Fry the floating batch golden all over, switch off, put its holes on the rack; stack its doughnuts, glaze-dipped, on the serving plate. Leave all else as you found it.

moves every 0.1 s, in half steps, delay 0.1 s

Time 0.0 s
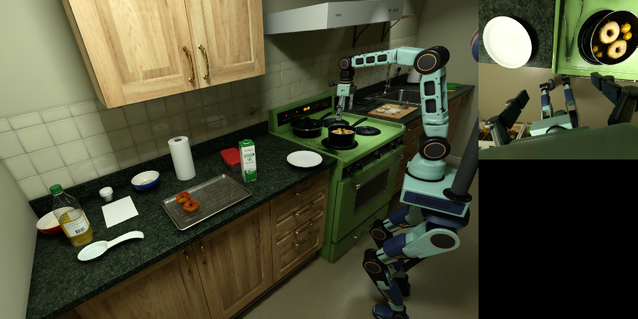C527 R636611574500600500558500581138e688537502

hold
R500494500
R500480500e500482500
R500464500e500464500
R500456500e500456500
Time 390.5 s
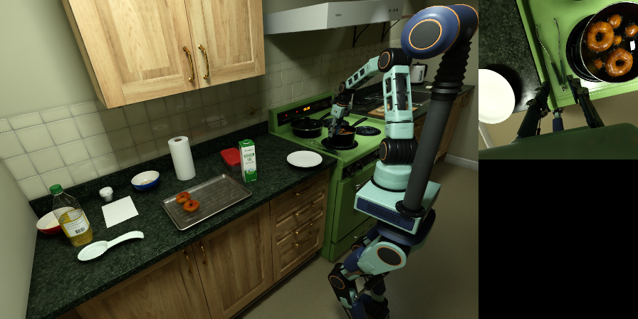C527 R635644595488598517583500556046e654535506

hold
hold
hold
hold
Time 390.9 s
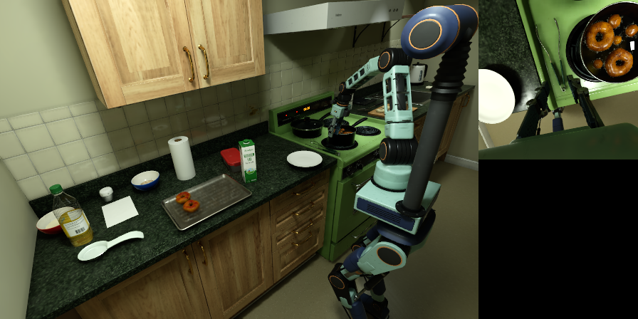C527 R635644595488598517583500556046e654535506

hold
hold
hold
hold
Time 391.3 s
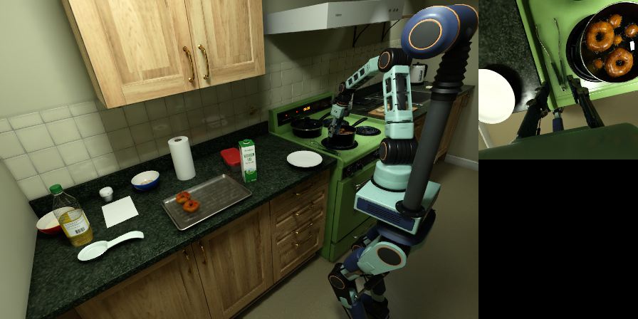C527 R635644595488598517583500556046e654535506

hold
hold
hold
hold
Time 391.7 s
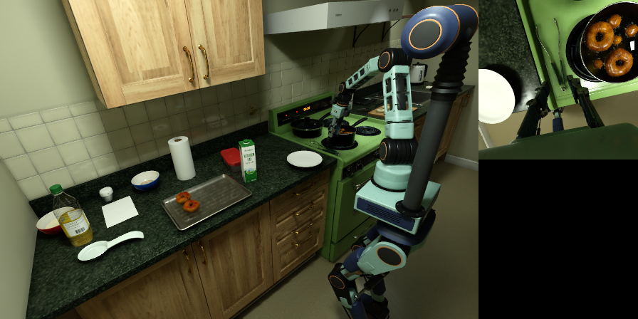C527 R635644595488598517583500556046e654535506

hold
hold
hold
hold
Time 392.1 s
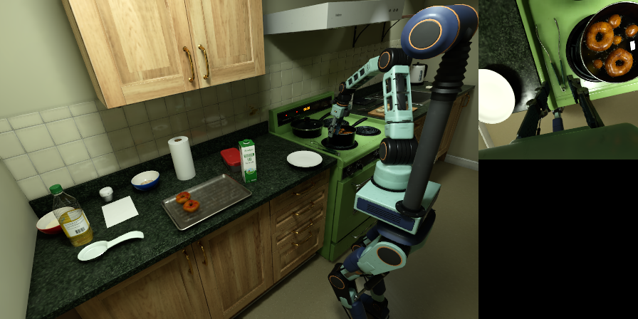C527 R635644595488598517583500556046e654535506

hold
hold
hold
hold
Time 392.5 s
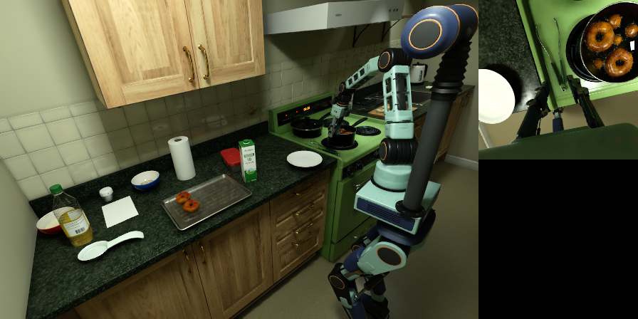C527 R635644595488598517583500556046e654535506

hold
hold
hold
hold
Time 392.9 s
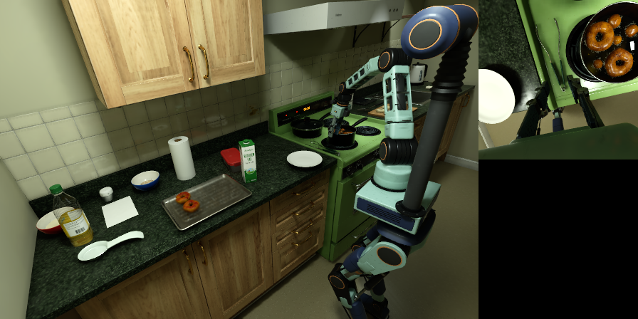C527 R635644595488598517583500556046e654535506

hold
hold
hold
hold
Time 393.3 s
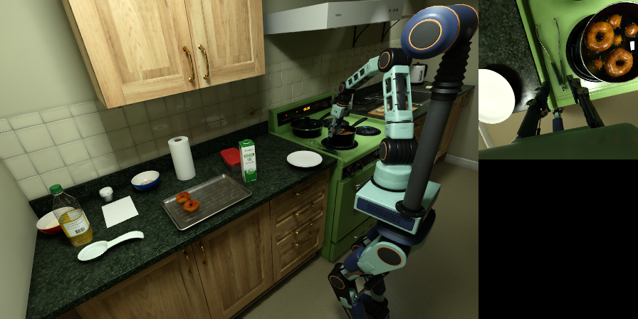C527 R635644595488598517583500556046e654535506

hold
hold
hold
hold
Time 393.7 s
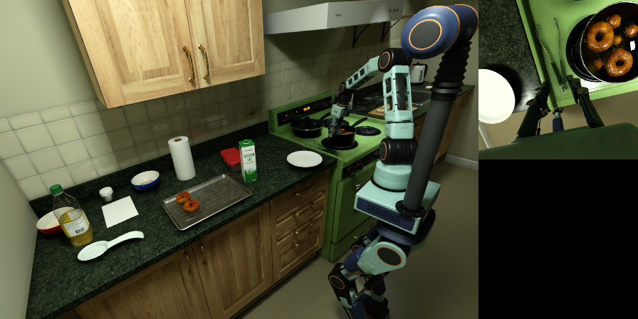C527 R635644595488598517583500556046e654535506

hold
hold
hold
hold
